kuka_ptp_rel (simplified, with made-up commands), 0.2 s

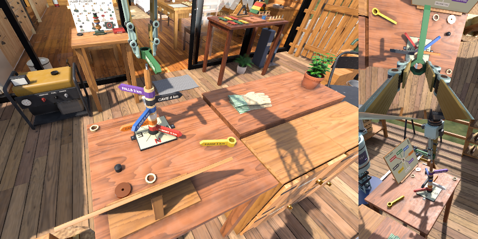R joints 0 39 75 0 66 0, 920 7 405, 0 0 -100, 0 100 0, 39. Torso joints 148. Base. Camera 350 144 617, 67 -32 -68, -41 -91 3

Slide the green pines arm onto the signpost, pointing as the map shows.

PTP_REL {A1 0.12, A2 0.46, A3 1.59, A4 0.34, A5 -2.42, A6 -0.37}
GRIP(0.0)
